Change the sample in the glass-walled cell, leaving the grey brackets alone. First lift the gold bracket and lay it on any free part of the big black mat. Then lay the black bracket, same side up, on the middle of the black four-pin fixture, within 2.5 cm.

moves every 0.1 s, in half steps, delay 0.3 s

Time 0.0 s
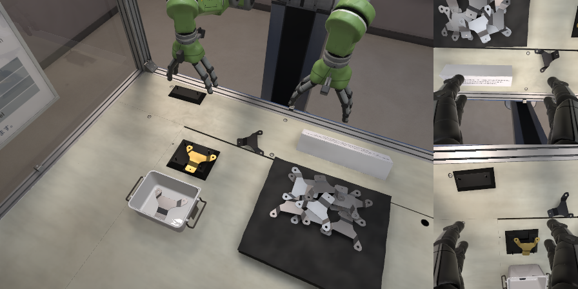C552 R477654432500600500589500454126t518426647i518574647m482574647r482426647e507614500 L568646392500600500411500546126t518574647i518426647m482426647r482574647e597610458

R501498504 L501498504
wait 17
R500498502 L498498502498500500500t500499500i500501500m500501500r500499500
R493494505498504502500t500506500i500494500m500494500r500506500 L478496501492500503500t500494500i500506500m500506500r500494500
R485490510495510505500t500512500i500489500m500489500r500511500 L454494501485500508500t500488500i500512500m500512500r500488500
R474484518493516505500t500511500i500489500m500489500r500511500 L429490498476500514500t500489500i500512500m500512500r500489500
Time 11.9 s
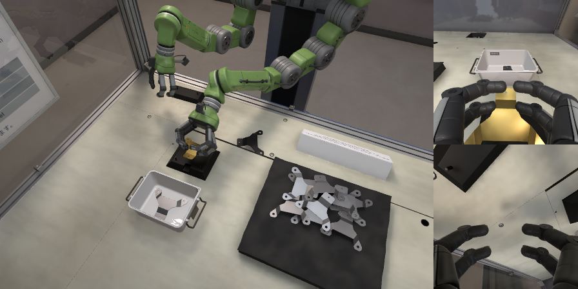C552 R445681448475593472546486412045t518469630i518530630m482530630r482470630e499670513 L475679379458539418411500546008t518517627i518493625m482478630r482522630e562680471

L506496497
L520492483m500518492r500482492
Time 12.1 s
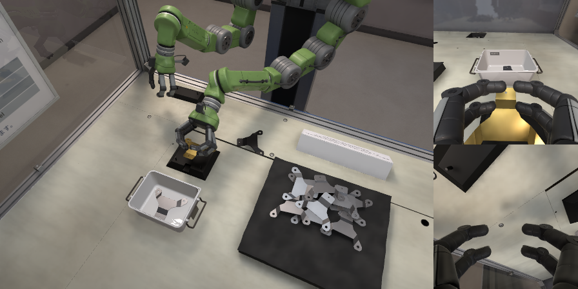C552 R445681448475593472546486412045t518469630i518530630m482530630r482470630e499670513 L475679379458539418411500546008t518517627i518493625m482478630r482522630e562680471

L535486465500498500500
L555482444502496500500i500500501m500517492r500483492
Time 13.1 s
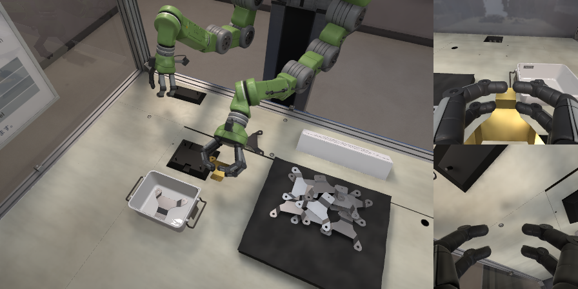C552 R445681448475593472546486412045t518469630i518530630m482530630r482470630e499670513 L498672353463541417409500541006t518516626i518494624m482478630r482522630e570675459

L575498418500496500500m500517492
L575500420500496500500i500501499
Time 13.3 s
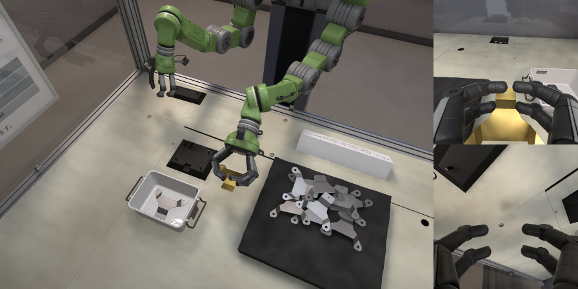C552 R445681448475593472546486412045t518469630i518530630m482530630r482470630e499670513 L503671346464542417408500540006t518516626i518494624m482478630r482522630e573673454

L575500420502494500500
L576504422502494500500
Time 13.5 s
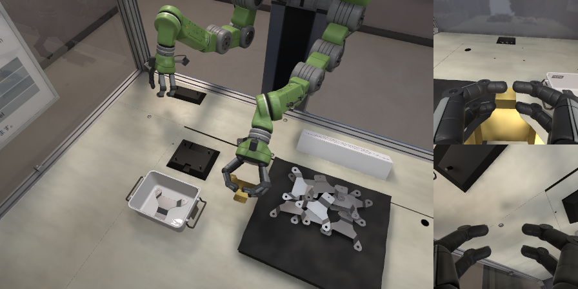C552 R445681448475593472546486412045t518469630i518530630m482530630r482470630e499670513 L513671335466543416407500538006t518516626i518494624m482478630r482522630e575670449

L572508425
L554530442500498500500i500500501
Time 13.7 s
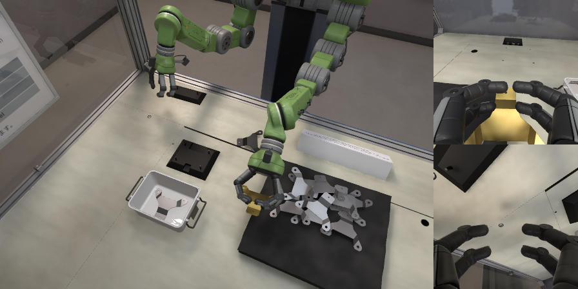C552 R445681448475593472546486412045t518469630i518530630m482530630r482470630e499670513 L520672327467543416407500536006t518516626i518495624m482478630r482522630e579667444

L533550463500498500500
L514564484
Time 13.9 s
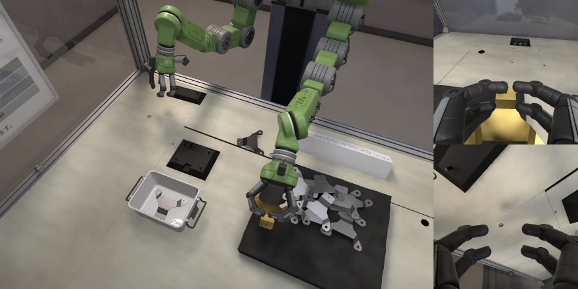C552 R445681448475593472546486412045t518469630i518530630m482530630r482470630e499670514 L528672318469544415406500534005t518516626i518495624m482478630r482522630e582662440

L501560496
L498550502
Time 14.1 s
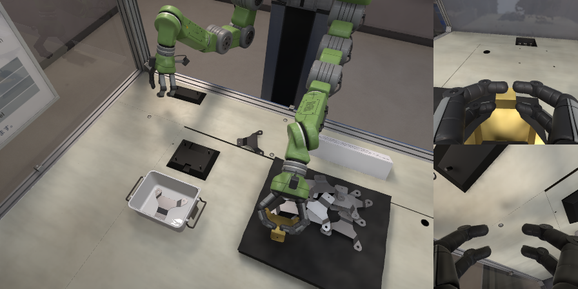C552 R445681448475593472546486412045t518469630i518530630m482530630r482470630e499670514 L532674313470544415406500534005t518516626i518495624m482478630r482522630e584657435

L501538504
L503528504
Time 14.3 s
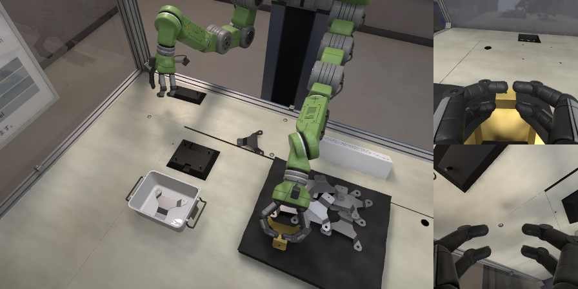C552 R445681448475593472546486412045t518469630i518530630m482530630r482470630e499670514 L534683310470544415406500533005t518516626i518495625m482478630r482522630e585657434

L503518504m500516492
hold
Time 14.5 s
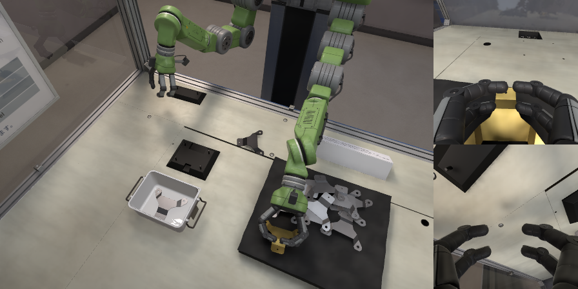C552 R445681448475593472546486412045t518469630i518530630m482530630r482470630e499670514 L534688309470544415406500533005t518516626i518495625m482478630r482522630e585657433

L503502508
L503498508
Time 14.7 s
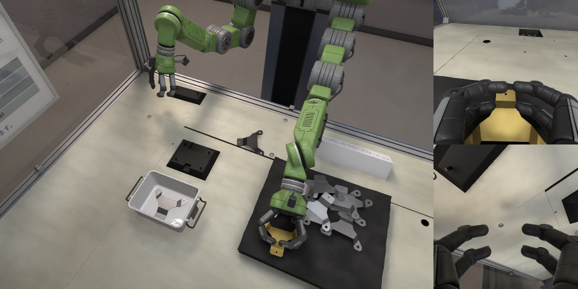C552 R445681448475593472546486412045t518469630i518530630m482530630r482470630e499670514 L534691309470544415406500533005t518516626i518495625m482478630r482522630e584656433

hold
hold
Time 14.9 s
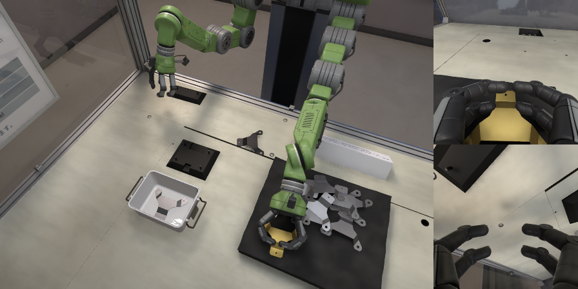C552 R445681448475593472546486412045t518469630i518530630m482530630r482470630e499670514 L534692309470544415406500533005t518516626i518495625m482478630r482522630e584655433

hold
Lt500501501i500497500m500514493r500486493
Lt500507504i500488504m500505497r500494497
Lt500512504i500478506m500495500r500505500
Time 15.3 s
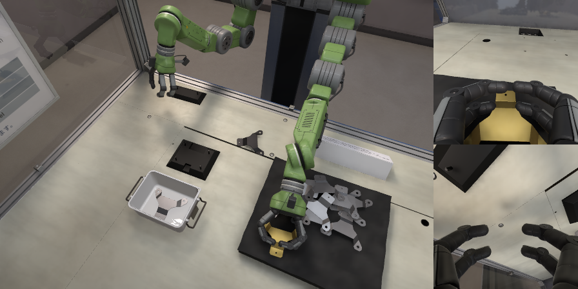C552 R445681448475593472546486412045t518469630i518530630m482530630r482470630e499670514 L534692309470544415406500533005t518516626i518495625m482478630r482522630e584655433

Lt500513503i500478505m500491500r500508500
Lm500491501r500509501
Li500492501m500492501
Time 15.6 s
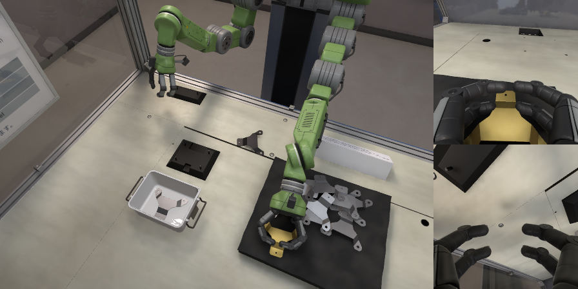C552 R445681448475593472546486412045t518469630i518530630m482530630r482470630e499670514 L534692309470544415406500533008t518517627i518494625m482478630r482522630e584655433

Lm500494501
Lm500497500
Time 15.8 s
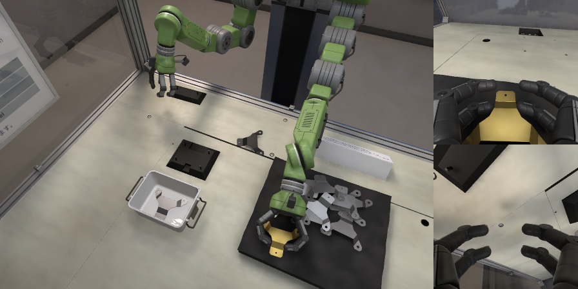C552 R445681448475593472546486412045t518469630i518530630m482530630r482470630e499670514 L533692309470544415406500533029t518525630i518480629m482476630r482524630e584655433

hold
hold
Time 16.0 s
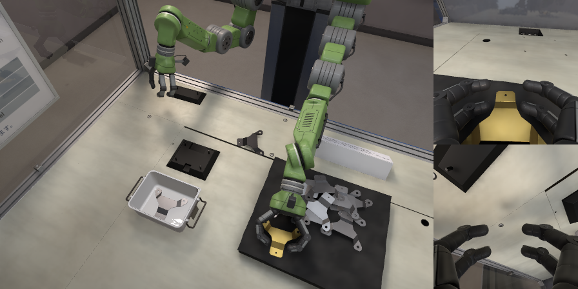C552 R445681448475593472546486412045t518469630i518530630m482530630r482470630e499670514 L533692309470544415406500533045t518531631i518470630m482469631r482531630e584655433

hold
Lm500501500
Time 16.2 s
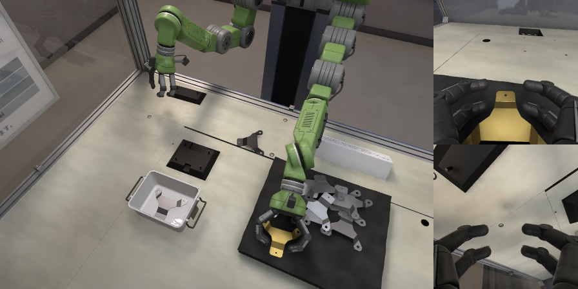C552 R445681448475593472546486412045t518469630i518530630m482530630r482470630e499670514 L533692309470544415406500533046t518531631i518469631m482467631r482532631e584655433

R504500501 L503496506
R513500492502502498500 L503484508r500499500e500524502
R524502482502506498500 L503468508500498500500m500502500e501538506
R540504468501508496500 L505448509e499530506
R553508458503510493500 L508434513500498500500
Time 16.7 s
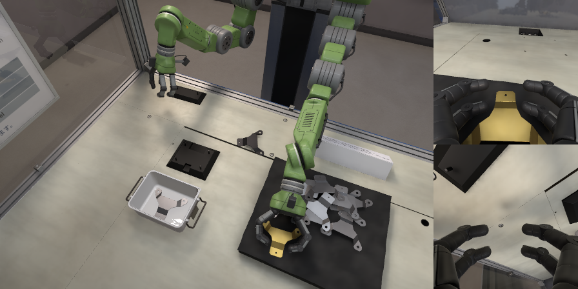C552 R445681448475593472546486412045t518469630i518530630m482530630r482470630e499670514 L533692309470544415406500533046t518531631i518469631m482467631r482532631e584655433

R565506448505514491500 L517418520500498500500
R575510443505516489500 L531422530504496499500
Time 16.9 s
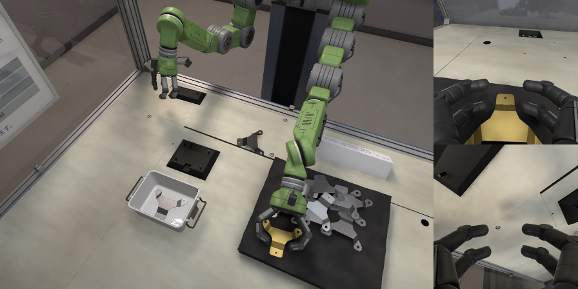C552 R448681446475593474543486411045t518469630i518530630m482530630r482470630e500669512 L534688310471544415405500532046t518531631i518469631m482468631r482531631e584659433

R580510440505516489500 L550436541506492499500
R583510444506516489500 L564458551510492499500
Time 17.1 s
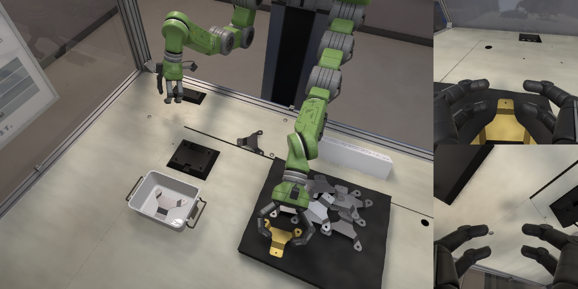C552 R452682442477594475541486410045t518469630i518530630m482530630r482470630e501669509 L534682310471544415405500532046t518531631i518469631m482469631r482531631e585662434

R587510447507516491500 L573480556512490498500
R588508451505516491500 L577488558512490496500
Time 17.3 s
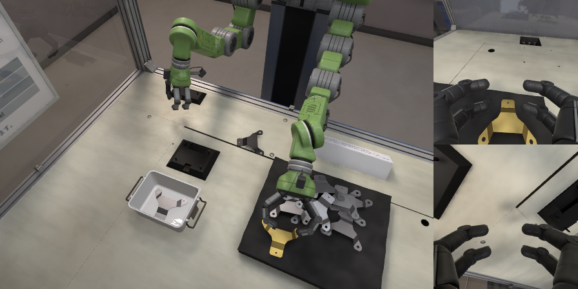C552 R462684434480596479533487407045t518469630i518530630m482530630r482470630e504667505 L538672314473545415405500531046t518531631i518469631m482469631r482531631e585665435

R588510455505516491500 L577496560512490496500
R589510457505516489500 L577496560512490496500
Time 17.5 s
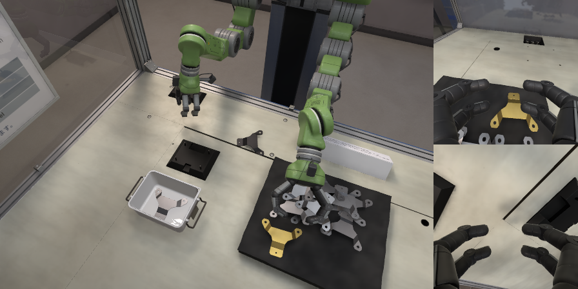C552 R471685428482597484527489404045t518469630i518530630m482530630r482470630e507665500 L545669320475548416404499528046t518531631i518469631m482469631r482531631e588670436

R589510461505516491500 L577496558512488496500
R592510463507518491500 L577496558512488496500
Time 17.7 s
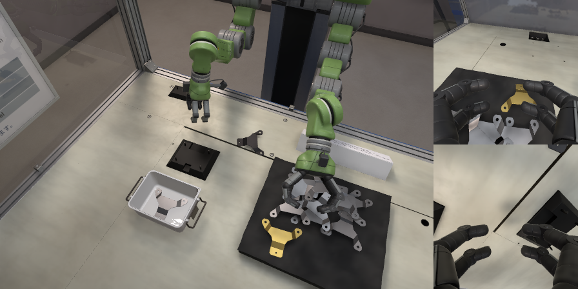C552 R480686422484598487521490403045t518469630i518530630m482530630r482470630e511663496 L553668326479552417403499524046t518531631i518469631m482469631r482531631e590676438

R592510467507518491500 L577496558512488496500
R592510468507516491500 L575496558512490496500
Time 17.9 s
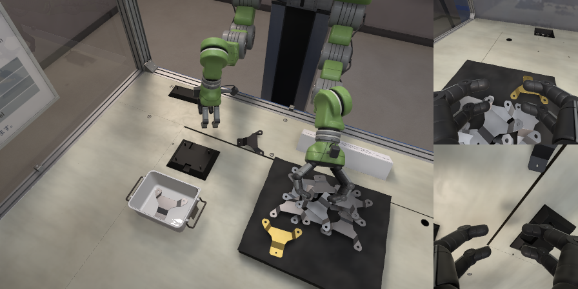C552 R490687418487599490514492401045t518469630i518530630m482530630r482470630e514662492 L561668332482555418402499521046t518531631i518469631m482469631r482531631e593680440

R581508474505516493500 L566496551512490496500
R570506480503514493500 L557496544510490497500
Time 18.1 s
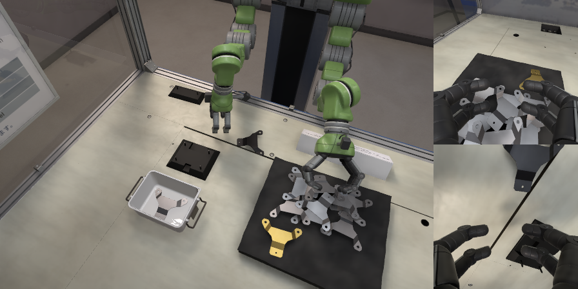C552 R499689414489599494507495400045t518469630i518530630m482530630r482470630e518660487 L569668338485558420401499517046t518531631i518469631m482469631r482531631e596683442

R553504486503510493500 L543496534508492497500
R535504491501506496500 L530498524
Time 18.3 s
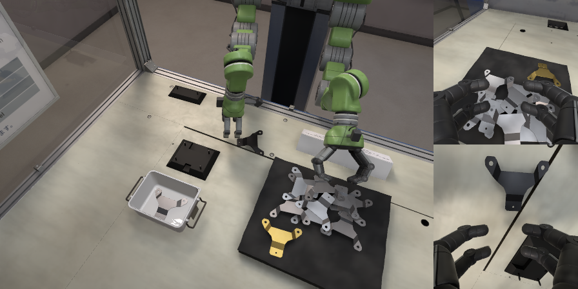C552 R509690410492600498501498400045t518469630i518530630m482530630r482470630e522658483 L577668344488560421401499514046t518531631i518469631m482469631r482531631e599685444

R518500497 L516498512504498499500
hold
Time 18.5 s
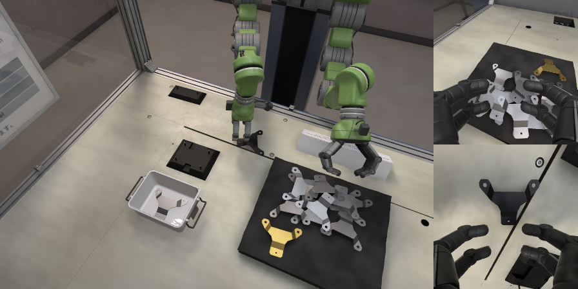C552 R516691408493600500496499400045t518469630i518530630m482530630r482470630e525657481 L583668348491563422401500511046t518531631i518469631m482469631r482531631e601686445

Re499470506 Le503476520
hold
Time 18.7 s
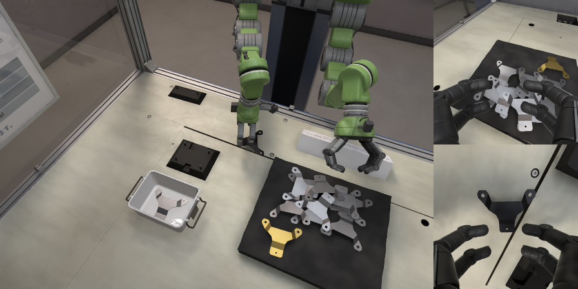C552 R519691407494600501494500400045t518469630i518530630m482530630r482470630e527656479 L585667350492564423400500510046t518531631i518469631m482469631r482531631e602687446

R499498504500500500500
hold
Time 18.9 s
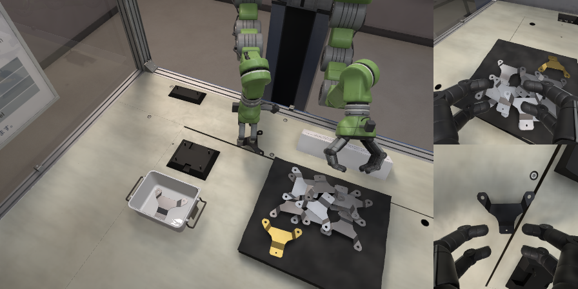C552 R520691407494600500494500400045t518469630i518530630m482530630r482470630e527656479 L586667350492564424400500510046t518531631i518469631m482469631r482531631e603686446

hold
hold
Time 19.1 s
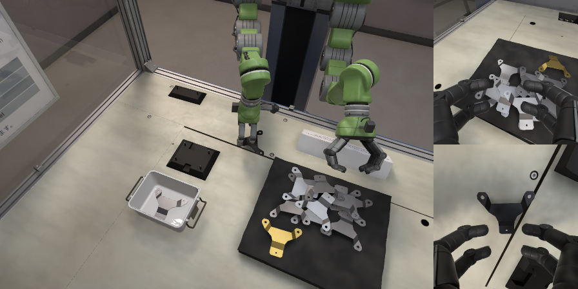C552 R520691407495600500495500400045t518469630i518530630m482530630r482470630e527657479 L586668350493564424400500509046t518531631i518469631m482469631r482531631e604684449

hold
R497498507 L497496505
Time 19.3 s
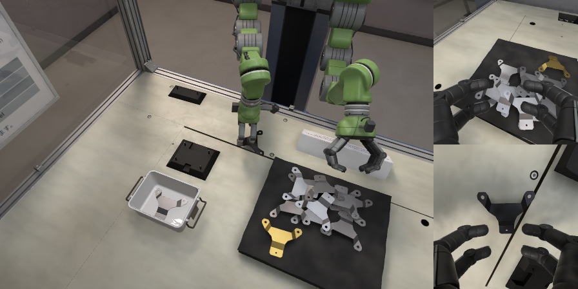C552 R520691407494600500494500400045t518469630i518530630m482530630r482470630e527656479 L586668350492564424400500510046t518531631i518469631m482469631r482531631e604684449

L497496507
hold
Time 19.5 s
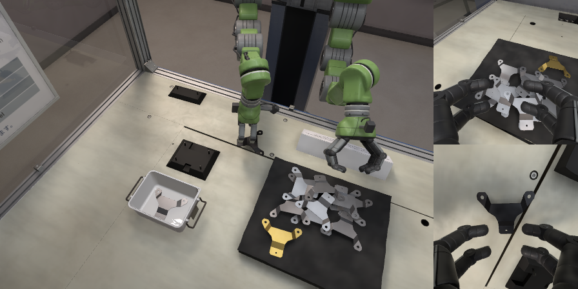C552 R520691407494600500494500400045t518469630i518530630m482530630r482470630e527656479 L586668350493564424400500509046t518531631i518469631m482469631r482531631e604684449

R499498504 L499498504
R499498504 L498498502
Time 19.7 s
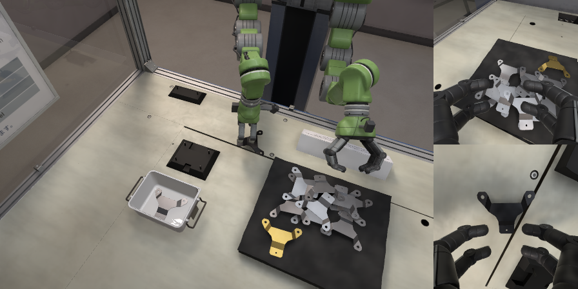C552 R519691407494600500494500400045t518469630i518530630m482530630r482470630e527656479 L586668350493564424400500509046t518531631i518469631m482469631r482531631e603684449

hold
R497504505
R492518503e496512499
R490532503e494518501
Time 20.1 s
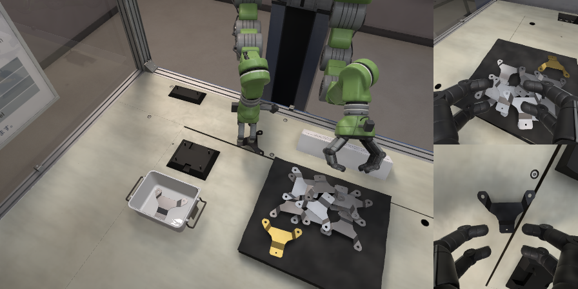C552 R519691407494600500494500400045t518469630i518530630m482530630r482470630e527656479 L585667350493564424400500509046t518531631i518469631m482469631r482531631e603684449

R490544503500502500500e495524505
R494546503e497528505
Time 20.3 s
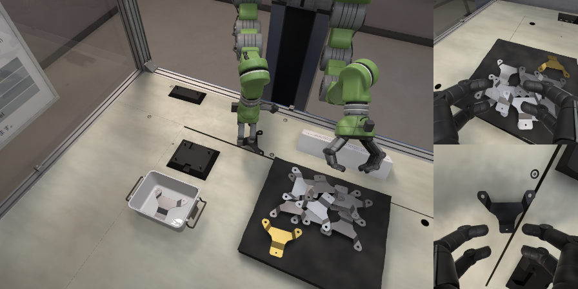C552 R519691407494600500494500400045t518469630i518530630m482530630r482470630e527657479 L585667350493564424400500509046t518531631i518469631m482469631r482531631e603683449

R498540502e499524504
R501530504e499516504
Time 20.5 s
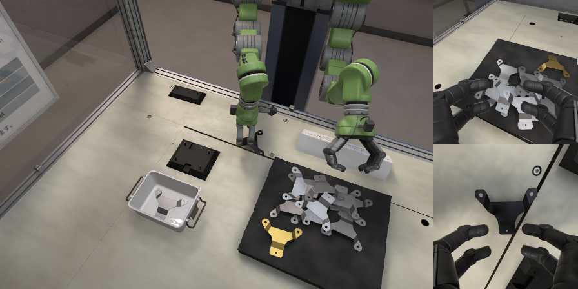C552 R518695407495600500494500400045t518469630i518530630m482530630r482470630e526659479 L585667350493564424400500510046t518531631i518469631m482469631r482531631e603683449

R501520504e498512502
R501514504e498512498
